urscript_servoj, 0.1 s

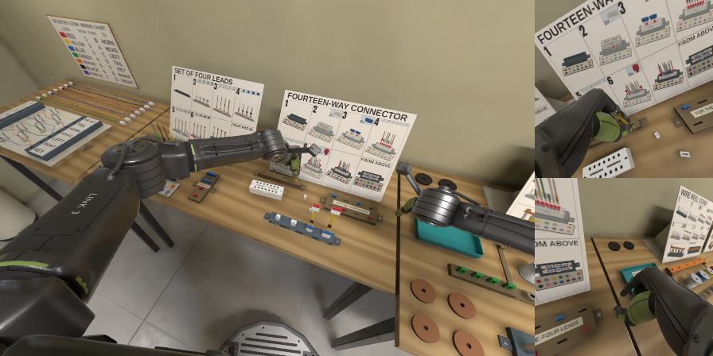R joints 69 66 -94 112 30 -76 129, 487 -362 882, 26 14 -96, 48 -88 0, 10, tips 15 29 125, 15 65 126, 6 43 74, -10 40 66, -21 39 60. L joints 76 14 -94 71 54 -47 63, 601 -42 893, -5 -22 -97, -98 22 0, 0, tips 15 -37 125, 17 -51 125, 6 -44 66, -10 -42 59, -21 -41 54. Torso joints 460. Base. Head 6 49. Camera 102 5 1426, 65 7 -75, 10 -99 0
servoj([1.2008, 1.1526, -1.6464, 1.9624, 0.5288, -1.3234, 2.2459]) # right
rq_move(228) # right
set_thumb([0.015, 0.029, 0.125]) # right
set_index([0.015, 0.065, 0.126]) # right
set_middle([0.006, 0.043, 0.074]) # right
set_ring([-0.010, 0.040, 0.066]) # right
set_little([-0.021, 0.039, 0.060]) # right
servoj([1.3280, 0.2416, -1.6406, 1.2449, 0.9376, -0.8121, 1.1042]) # left
rq_move(255) # left
set_thumb([0.015, -0.037, 0.125]) # left
set_index([0.017, -0.051, 0.125]) # left
set_middle([0.006, -0.044, 0.066]) # left
set_ring([-0.010, -0.042, 0.059]) # left
set_little([-0.021, -0.041, 0.054]) # left
set_torso([0.460])
set_base([0.000, 0.000, 0.0000])
set_head([0.1039, 0.8499])

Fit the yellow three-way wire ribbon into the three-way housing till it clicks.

servoj([1.2000, 1.1525, -1.6468, 1.9606, 0.5281, -1.3217, 2.2460]) # right
set_middle([0.006, 0.043, 0.075]) # right
set_ring([-0.010, 0.040, 0.067]) # right
set_little([-0.021, 0.039, 0.059]) # right
servoj([1.3387, 0.3204, -1.6695, 1.4914, 0.8304, -0.9118, 1.2984]) # left
set_thumb([0.016, -0.046, 0.122]) # left
set_index([0.018, -0.048, 0.124]) # left
set_middle([0.006, -0.045, 0.066]) # left
set_base([0.000, 0.000, -0.0001])
